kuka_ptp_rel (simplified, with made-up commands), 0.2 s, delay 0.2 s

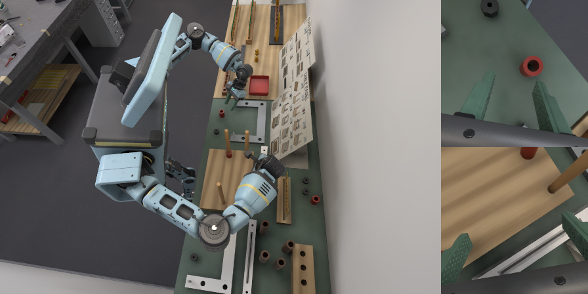R joints 103 42 -95 92 -62 77 -105, 456 -152 135, -29 40 -87, 53 82 20, 109. L joints 114 51 -118 97 -59 81 -118, 394 275 93, -45 -22 -87, -45 89 0, 47. Torso joints 485. Base. Camera 374 -602 1084, -4 52 -85, 99 -7 -9

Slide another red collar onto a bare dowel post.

R: PTP_REL {A1 -0.48, A2 -0.17, A3 -0.16, A4 -0.42, A5 0.01, A6 -0.10, A7 -0.34}
L: PTP_REL {A1 -2.65, A2 2.64, A3 -0.98, A4 -4.89, A5 7.33, A6 0.68, A7 -1.65}
SET_torso({t1 1.7})
